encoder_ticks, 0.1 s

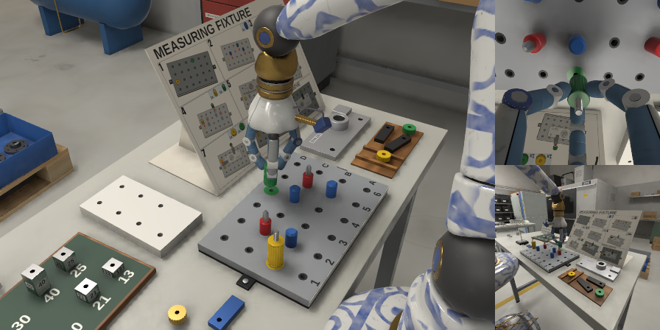R joints 72 25 60 112 -25 57 -62, 431 -154 79, 0 2 -100, 48 88 2, 19, tips 0 -17 146, 16 9 146, -15 9 146. Torso joints 471. Base. Camera 85 442 593, 45 -67 -60, -83 -55 -1
2866,2335,2726,3325,1765,2695,1340,19,0,-17,146,16,9,146,-15,9,146,471,0,0,2048

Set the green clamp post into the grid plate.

2859,2340,2720,3328,1759,2690,1344,5,0,-4,140,0,0,137,1,1,137,472,0,0,2048
